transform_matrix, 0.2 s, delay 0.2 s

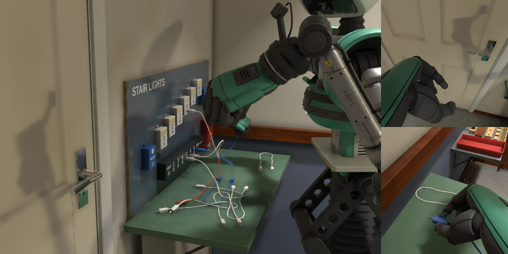R 260 -667 926, 3 -59 -81, -98 12 -13, 1, tips 16 36 124, 16 60 125, 7 45 63, -10 42 57, -22 41 52. L 338 422 1219, 15 -56 -81, -96 -27 1, 14, tips 15 -26 124, 15 -67 125, 6 -43 74, -10 -41 66, -21 -39 60. Base. Camera 342 1215 1389, 7 -97 -23, -100 -7 1
right matrix: -0.177 -0.984 0.034 0.260 -0.798 0.124 -0.590 -0.667 0.576 -0.132 -0.806 0.926; gripper: 0.001; thumb: 0.016 0.036 0.124; index: 0.016 0.060 0.125; middle: 0.007 0.045 0.063; ring: -0.010 0.042 0.057; little: -0.022 0.041 0.052
left matrix: 0.225 -0.962 0.152 0.338 -0.780 -0.271 -0.564 0.422 0.584 0.008 -0.812 1.219; gripper: 0.014; thumb: 0.015 -0.026 0.124; index: 0.015 -0.067 0.125; middle: 0.006 -0.043 0.074; ring: -0.010 -0.041 0.066; little: -0.021 -0.039 0.060
base: 0.000 0.000 0.000

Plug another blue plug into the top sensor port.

right matrix: 0.033 -0.869 0.494 0.278 -0.848 -0.286 -0.446 -0.667 0.528 -0.404 -0.747 0.986; thumb: 0.018 0.049 0.120; index: 0.018 0.046 0.121; ring: -0.010 0.043 0.056; little: -0.021 0.041 0.052
left matrix: 0.225 -0.962 0.152 0.338 -0.780 -0.272 -0.563 0.422 0.583 0.008 -0.812 1.219; thumb: 0.014 -0.027 0.124; index: 0.015 -0.068 0.125; little: -0.021 -0.039 0.059
